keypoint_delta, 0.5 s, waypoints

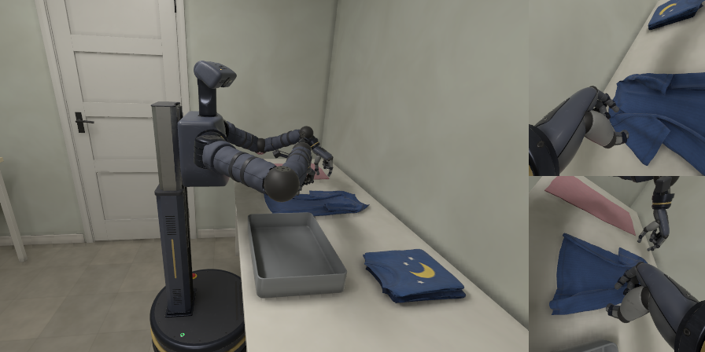R 166 460 1086, -2 100 1, 35 0 94, 20, tips 15 23 125, 15 71 125, 6 43 75, -10 40 66, -21 39 59. L 318 463 1321, 6 100 -6, -86 8 50, 26, tips 15 -18 125, 15 -74 125, 6 -44 75, -10 -40 66, -21 -39 60. Base. Camera 592, 1 35 94, 100 -4 0

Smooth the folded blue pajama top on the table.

R441536494504500502485500497t500500500i500500501m500500500r500500500l499500500 L491521460533498475506496500t501485498i501514498m500500498r500500498l500499498 B500500500
